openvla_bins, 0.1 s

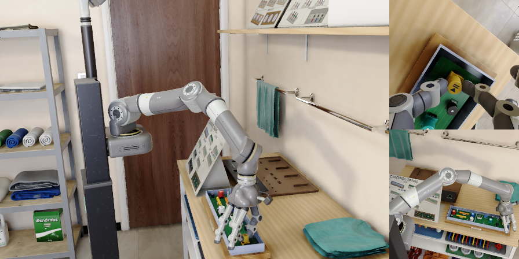R 169 350 1270, -1 99 12, -77 7 -63, 18, tips 0 -21 175, 30 95 176, 0 20 178, -30 97 176. Base. Camera 738, -4 -97 -26

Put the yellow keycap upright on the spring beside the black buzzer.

128 129 128 134 128 129 5 128 128 128 128 128 128 128 128 128 128 128 128 128 128 128
